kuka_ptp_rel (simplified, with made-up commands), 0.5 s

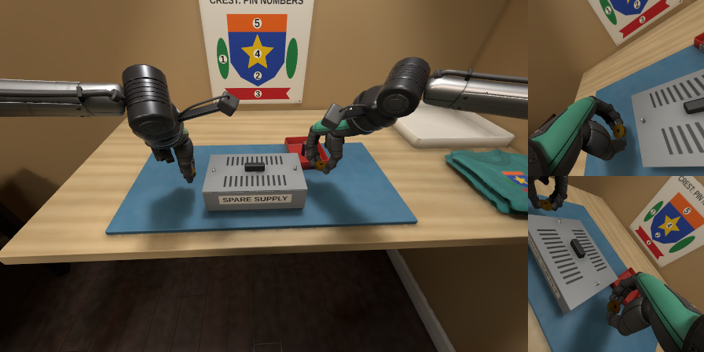R joints 119 57 -108 112 81 -55 33, 532 -153 95, 0 -2 -100, 90 44 -1, 19, tips 15 31 124, 24 64 125, 6 65 125, -10 42 56, -22 42 51. L joints 125 44 -113 115 68 -77 93, 523 137 92, 0 -1 -100, -95 -32 0, 19, tips 15 -28 124, 24 -62 125, 6 -61 125, -10 -41 57, -22 -41 51. Torso joints 233. Base. Head -3 33. Camera 149 -5 393, 76 -4 -65, -5 -100 1

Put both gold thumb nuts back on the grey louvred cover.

R: PTP_REL {A1 -9.03, A2 -7.91, A3 11.82, A4 -19.88, A5 36.79, A6 -10.41, A7 -68.39}
R: GRIP(3.6)
R: SET_thumb({thumb_x 0.8, thumb_y 5.3, thumb_z -1.1})
R: SET_index({index_x 0.1, index_y -3.3, index_z 0.3})
R: SET_middle({middle_x -0.6, middle_y -3.1, middle_z -0.3})
R: SET_ring({ring_x 0.2, ring_y 1.9, ring_z -0.9})
L: PTP_REL {A1 -1.86, A2 -18.46, A3 3.54, A4 -16.12, A5 10.89, A6 -18.32, A7 25.13}
L: GRIP(4.1)
L: SET_ring({ring_x 0.4, ring_y -1.7, ring_z -0.8})
